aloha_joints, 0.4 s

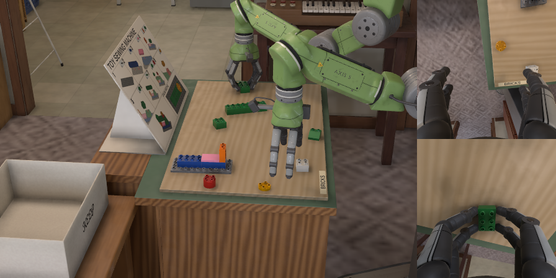R joints 54 11 32 65 128 138 77, 361 -580 31, 0 0 -100, 100 -6 0, 29, tips 19 -21 147, 18 24 147, -18 23 147, -18 -23 147. L joints -18 -20 86 48 63 -151 140, 468 71 135, 0 0 -100, -51 -86 0, 126, tips 18 74 147, 18 -74 147, -18 -74 147, -18 74 147. Torso joints 704. Base. Camera 968 1285 891, -22 -85 -48, -97 26 -2
[-0.313, -0.342, 1.496, 0.834, 1.092, -2.633, 2.445, 1.00, 0.018, 0.074, 0.147, 0.018, -0.074, 0.147, -0.018, -0.074, 0.147, -0.018, 0.074, 0.147, 0.940, 0.189, 0.551, 1.142, 2.230, 2.407, 1.346, 0.23, 0.019, -0.021, 0.147, 0.018, 0.024, 0.147, -0.018, 0.023, 0.147, -0.018, -0.023, 0.147, 0.704, 0.000, 0.000, 0.000]

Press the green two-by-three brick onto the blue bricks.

[-0.313, -0.342, 1.496, 0.834, 1.092, -2.633, 2.445, 1.00, 0.018, 0.074, 0.147, 0.018, -0.074, 0.147, -0.018, -0.074, 0.147, -0.018, 0.074, 0.147, 0.940, 0.189, 0.551, 1.143, 2.230, 2.407, 1.346, 0.09, 0.019, -0.001, 0.139, 0.018, -0.002, 0.136, -0.018, -0.004, 0.136, -0.018, 0.004, 0.136, 0.704, 0.000, 0.000, 0.000]
